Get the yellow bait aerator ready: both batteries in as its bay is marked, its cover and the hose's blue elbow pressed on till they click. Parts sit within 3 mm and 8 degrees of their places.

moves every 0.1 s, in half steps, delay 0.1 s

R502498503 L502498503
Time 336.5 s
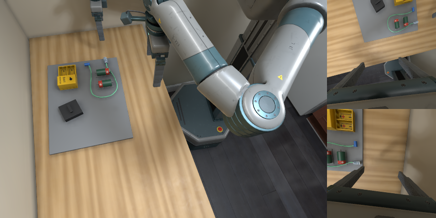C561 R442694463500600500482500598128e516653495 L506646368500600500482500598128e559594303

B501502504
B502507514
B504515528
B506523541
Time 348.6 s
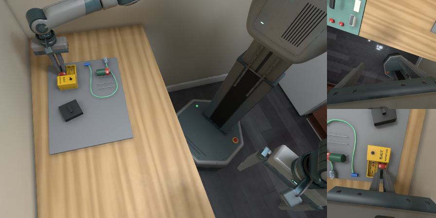C561 R402708407499600499403499477011e477624444 L583646272500600500430500571128e662594248

hold
hold
hold
R506502501
R508480501499502498505
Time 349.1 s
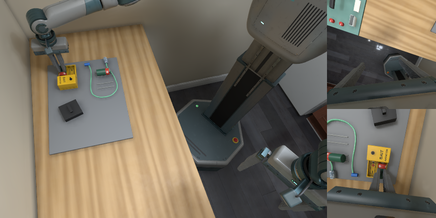C561 R402708407499600499403499477011e477624444 L583646272500600500430500571128e662594248

R522456503499516498500
R541436504499534498508
R568442511499560498500
R588464511499580498508
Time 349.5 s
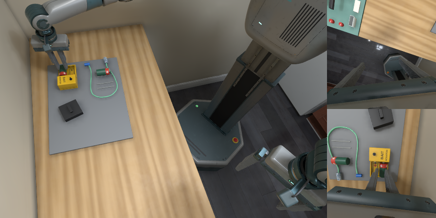C561 R408700408499600499400499499031e479624455 L582646272500600500430500572128e662594248

R601486512499592498500e528520587
R603496510500596497507
R603500510500598497500
R603500510500598497507
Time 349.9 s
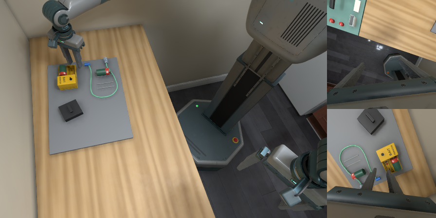C561 R425699409499600500415499552045e484628471 L582646272500600500430500571128e662594248

R604500512500598497500
R604498512499598498507
R597504510499596498500
R584512509499588498500
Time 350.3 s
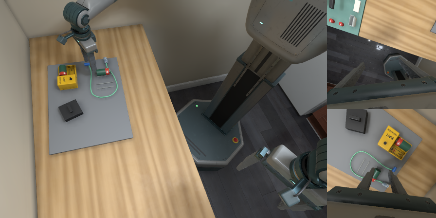C561 R440700411498600500450499587052e490631481 L582646272500600500430500571128e662594248

R560528507500562497500
R539538506
R520532503
hold
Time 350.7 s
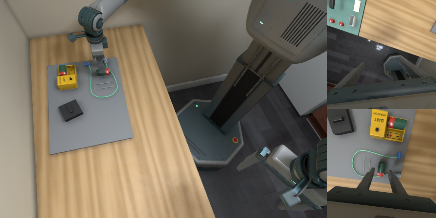C561 R448705412499600500475499597052e494634484 L582646272500600500430500571128e662594248

hold
hold
hold
R503498500
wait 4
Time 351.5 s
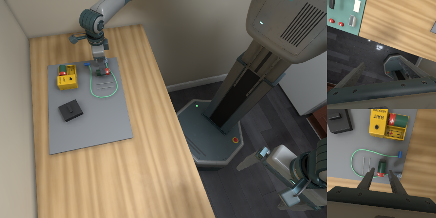C561 R448706412500600500475500597052e494634484 L582646272500600500430500571128e662594248

hold
R500500500
hold
hold
R503498500
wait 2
R503512500
R501526502
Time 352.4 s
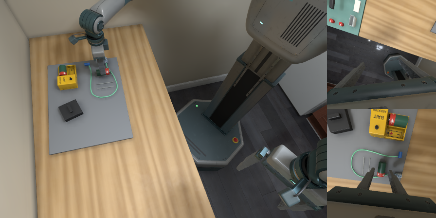C561 R448706412500600500475500597052e494635484 L582646272500600500430500571128e662594248

R503538500499500498500
R501536502
R501524502
R501512502498500501460
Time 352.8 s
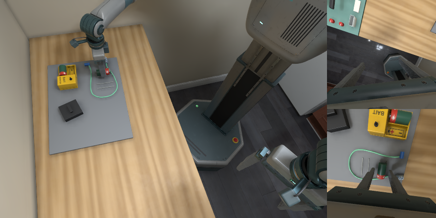C561 R448713412501600500475500597052e495637482 L582646272500600500430500571128e662594248

R501502502498500501460
R503498500498500501468
hold
R503494500
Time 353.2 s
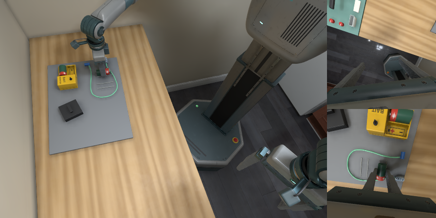C561 R448713412500600499475501597032e495637483 L582646272500600500430500571128e662594248

R503474500
R500448500500504500500
R483424500498516501500
R466416498495532504500
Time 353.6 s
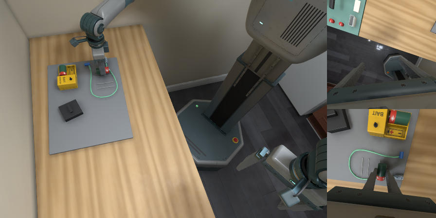C561 R447707412500600499477501597032e494635484 L582646272500600500430500571128e662594248

R451432494491558504500
R441454494488582507500
R431476494484596509500
R424488495483602510500
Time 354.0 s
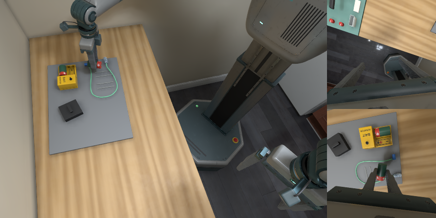C561 R437698411495600494518507598032e493634483 L582646272500600500430500571128e662594248

R419494496483604510500
R416496495483604510500
R416496495484604512500e497528452
R419498496486602511500e496526448
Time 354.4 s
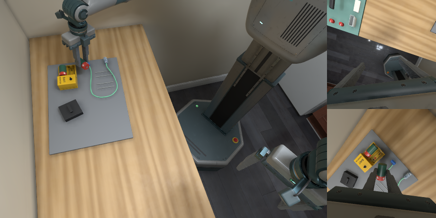C561 R423698410485598490571518569032e493639477 L582646272500600500430500571128e662594248

R428504497486594511500
R440516497487578510500
R462534499492552506500
R480544500
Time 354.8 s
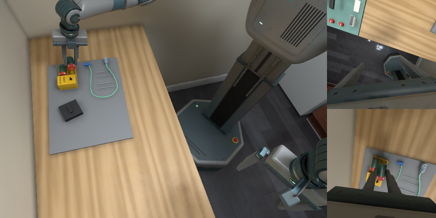C561 R411702410476597493594525524032e493644469 L582646272500600500430500571128e662594248

R494536499500508503500
hold
hold
hold
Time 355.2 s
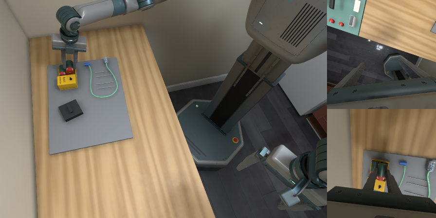C561 R411705410475597493594526523032e494646467 L582646272500600500430500571128e662594248

hold
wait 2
R501506502
R503514500500498500500
R503522500
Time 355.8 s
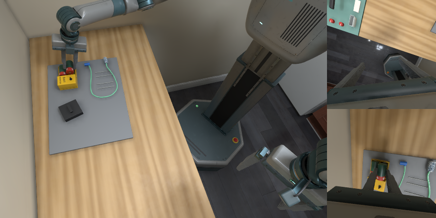C561 R411707410475597493594526523032e494646467 L582646272500600500430500571128e662594248

R503522500
R503514500
R503506500500500503510
hold
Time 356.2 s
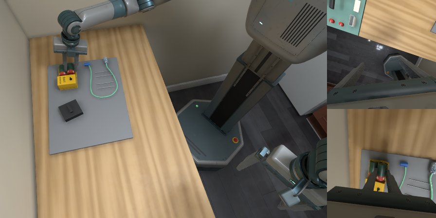C561 R410710410475597493594526524033e495647466 L582646272500600500430500571128e662594248

R504496502500500500500
R508486504
R510478503500500500471
R508480501
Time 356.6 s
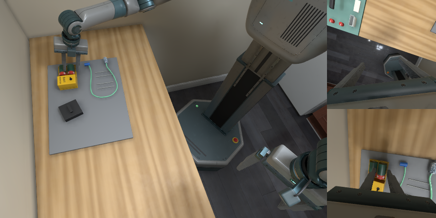C561 R411708410475597493594526524034e495647467 L582646272500600500430500571128e662594248

hold
hold
hold
R503506500
R503514500
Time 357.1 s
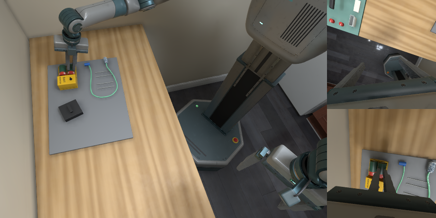C561 R412708410475596493594526524013e495647468 L582646272500600500430500571128e662594248

R503522500
R503524500
hold
R501524502
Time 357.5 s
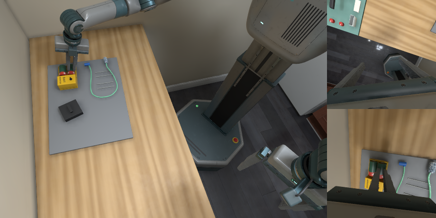C561 R412708410473596493593528524013e496647467 L583646272500600500430500571128e662594248

hold
hold
hold
R503502500
R503480498
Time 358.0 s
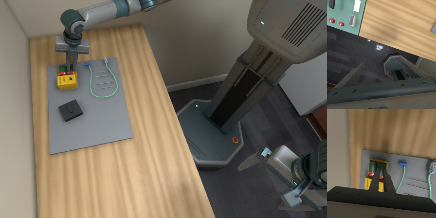C561 R412708410473596493593528524013e496647467 L583646272500600500430500571128e662594248

R508454474502496493500
R514432445503490490506
R521440412505482486500e460472423
R526462388506478485504
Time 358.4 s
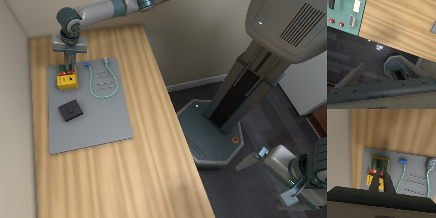C561 R413701402478597493593523528019e492645462 L582646272500600500430500571128e662594248

R525482374508476484500
R523490368510476483504
R523492368510476483500
R524492369508474484505
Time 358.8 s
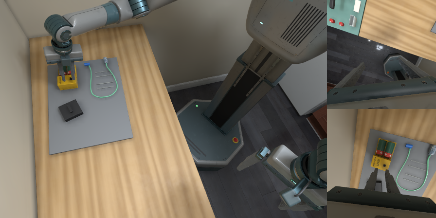C561 R416699383488599496591513541027e486641440 L582646272500600500430500571128e662594248

R525496374507474482500
R522502383506476485500
R518518414504484489500
R511532452504492495500
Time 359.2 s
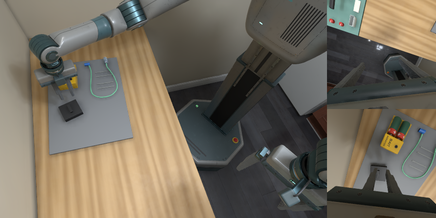C561 R420700360499600500584501555032e485633417 L582646272500600500430500571128e662594248

R507530482
hold
R501504502
hold
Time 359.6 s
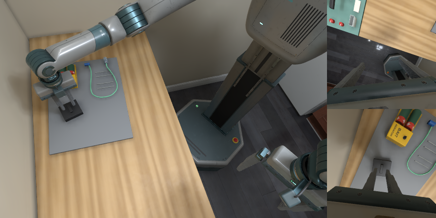C561 R420704358500600500583500556032e485633413 L582646272500600500430500571128e662594248

hold
hold
hold
hold
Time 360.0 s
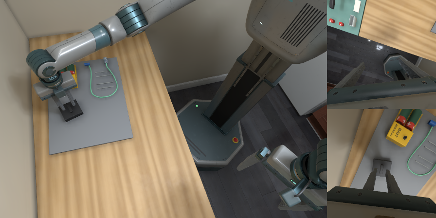C561 R420704357500600500583500556032e485633413 L582646272500600500430500571128e662594248

hold
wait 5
R504512505
R504526505
R504538505
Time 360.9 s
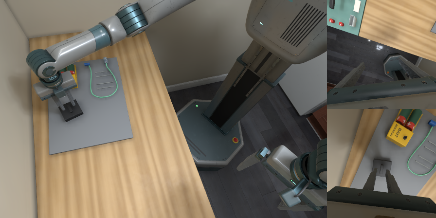C561 R420705358500600500583500555032e486633413 L582646272500600500430500571128e662594248

R501538502498500501500
R503526500
R503512500498500501468
hold
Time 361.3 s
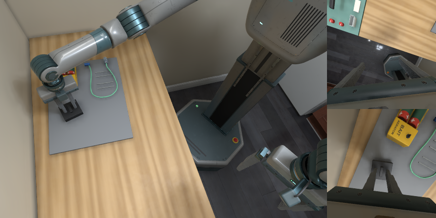C561 R420711358500600500583500556012e487634411 L582646272500600500430500571128e662594248

hold
hold
R502494503
R502472503
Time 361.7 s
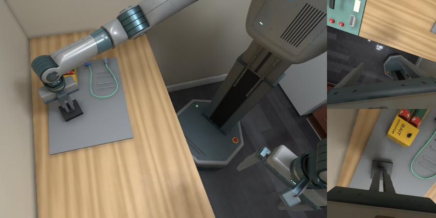C561 R420711358500600500583500556011e487634412 L582646272500600500430500571128e662594248

R502444506
R498410521500502500500
R492394543500506500500e474476545
R481412582500514500500
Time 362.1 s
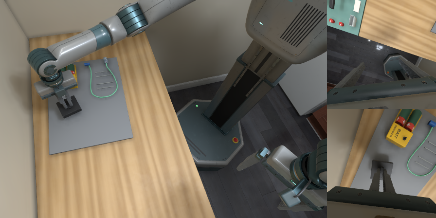C561 R419699360499600500584501555011e485634417 L582646272500600500430500571128e662594248

R472444613500522497500
R465474636500528497500
R462486643499530498500
R462492646500528500500
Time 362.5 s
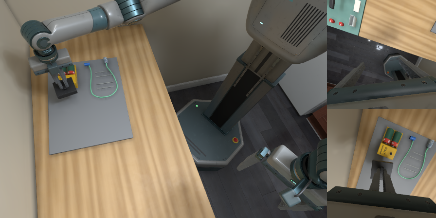C561 R414692381500600499591501542011e482633433 L582646272500600500430500571128e662594248

R462496643500528500500
R465504634500526500500
R470516617502524499500
R482534579
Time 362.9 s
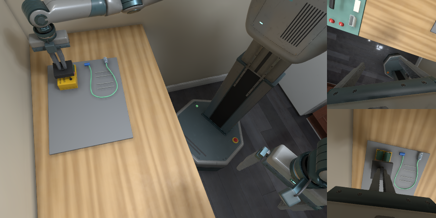C561 R408693404500600499596500527011e482632447 L582646272500600500430500571128e662594248

R491544542
R500536513501502502500
hold
R503504500
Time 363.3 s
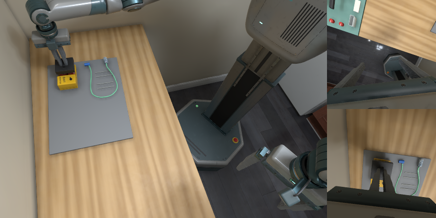C561 R406699409500600500597500524011e482634448 L582646272500600500430500571128e662594248

hold
hold
hold
hold
hold
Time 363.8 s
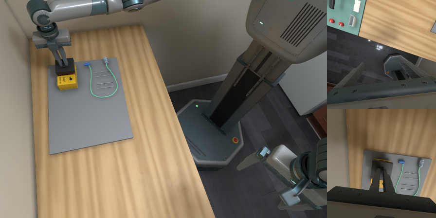C561 R406699409500600500597500524011e483634448 L582646272500600500430500571128e662594248

hold
hold
R504496499
hold
hold
R503496500
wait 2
R502514499e500496493
R502530499500498503500
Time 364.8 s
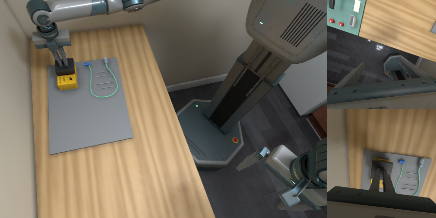C561 R406700408500600500597500524011e482634448 L582646272500600500430500571128e662594248

R502540499
R502538499
R503532500
R503526500
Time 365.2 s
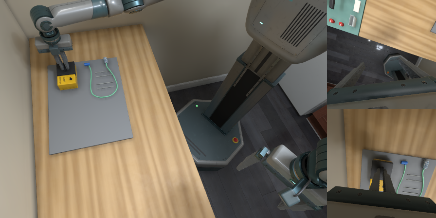C561 R406706408499600500597501525011e483635447 L582646272500600500430500571128e662594248

R503524500
hold
hold
hold
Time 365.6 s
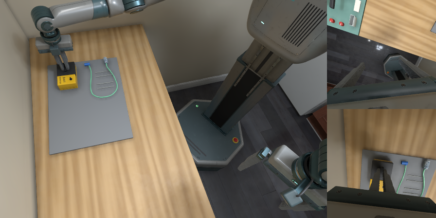C561 R406706408498600500597502525011e483635446 L583646272500600500430500571128e662594248

hold
hold
R503510500500500500513
R501492502500500500521
R504450505
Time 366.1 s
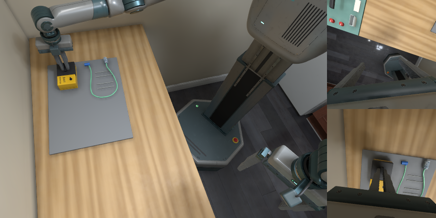C561 R406707408499600500597501525032e483635446 L582646272500600500430500571128e662594248

R510418507498506501500
R522418516491532502500
R537450522483562500497
R546484528477586500500
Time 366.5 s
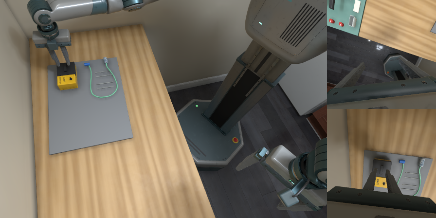C561 R407696409498600498599503516032e484636454 L582646272500600500430500572128e662594248

R548500531474596499500e554556572
R550504533474598499500
R549504536474596499496
R548504534476594501500
